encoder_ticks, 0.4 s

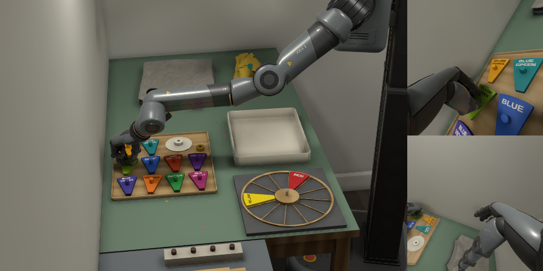R joints 107 33 -67 71 -106 88 -120, 588 91 488, 0 0 -100, 100 0 0, 96, tips 17 -13 122, 29 106 123, 6 107 125, -18 107 121. L joints 40 26 -2 41 48 -48 -36, 718 387 33, 7 -2 -100, -95 31 -7, 6, tips 17 -34 124, 24 -57 125, 6 -55 125, -13 -40 67. Torso joints 717. Base. Camera 129 2055 1189, 17 -83 -52, -98 -18 -3
3271,2424,1284,2853,845,3049,683,96,17,-13,122,29,106,123,6,107,125,-18,107,121,2504,2346,2027,2517,2591,1506,1643,6,17,-34,124,24,-57,125,6,-55,125,-13,-40,67,717,0,0,2048

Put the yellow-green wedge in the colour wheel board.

3271,2425,1284,2854,846,3050,684,96,17,-13,122,29,106,124,6,107,125,-18,107,121,2488,2351,2031,2563,2576,1483,1669,0,19,-50,118,23,-50,122,6,-50,121,-13,-41,63,717,0,0,2048
